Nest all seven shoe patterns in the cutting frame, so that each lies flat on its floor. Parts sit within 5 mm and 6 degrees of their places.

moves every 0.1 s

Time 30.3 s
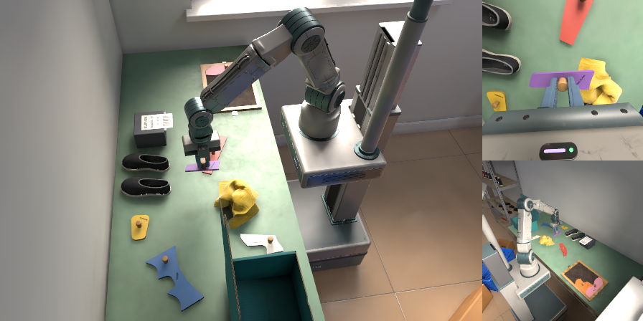C550 R472755462499600500596501526016e540646486

R499499566500479499500
R499500566501479500500
R499500566500479500500
R499500566500478500500
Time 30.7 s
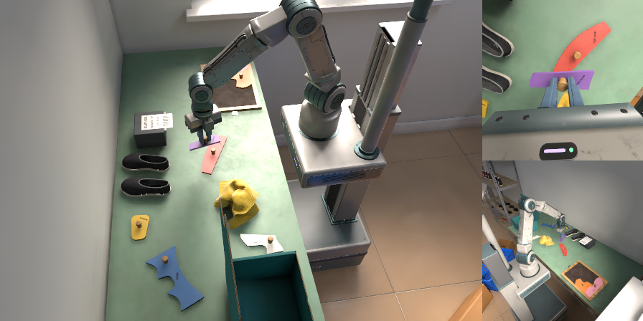C550 R472755489500600500584500554016e540642499

R499499566500478500500
R499499566501479500500
R499500566501479499500
R499500566500479499500
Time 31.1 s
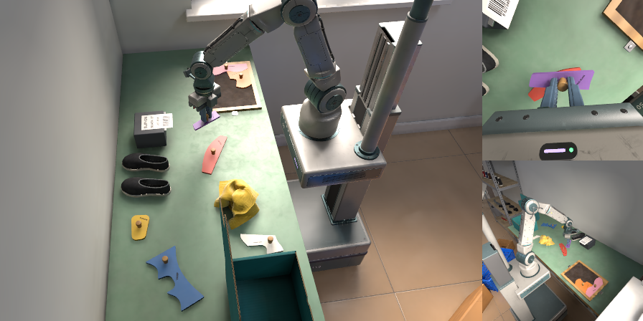C550 R471754516500600500565500576016e539640510

R499500566500478500500e492502520
R499500566500478500500
R499500566500479500500
R499500566500479500500
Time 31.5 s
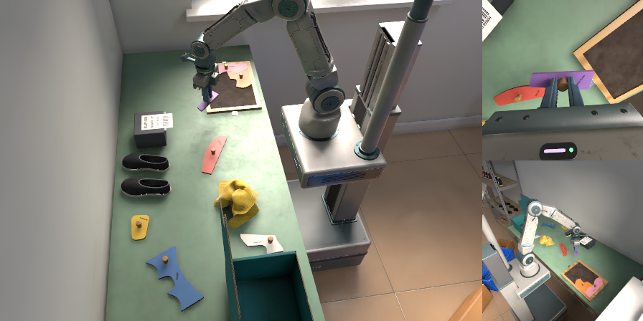C550 R471755543500600500539500592016e535642519

R499500566500479500500
R499500566500478500500
R499500566500478500500
R499501566500479501500
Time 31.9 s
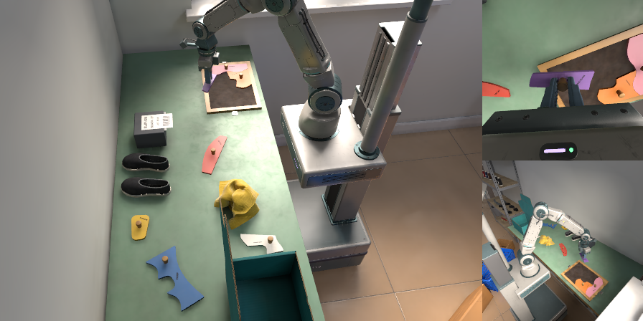C550 R470755570500600499510501600016e529645531

R499503566500479501500
R499509562500480500500
R499528543501486500500
R500546520501493501500
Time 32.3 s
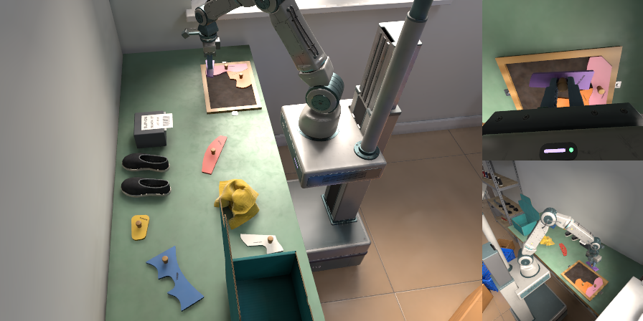C550 R470759595500600499484501599016e523652544

R500548504
R500538500500499500500
R500521500
hold
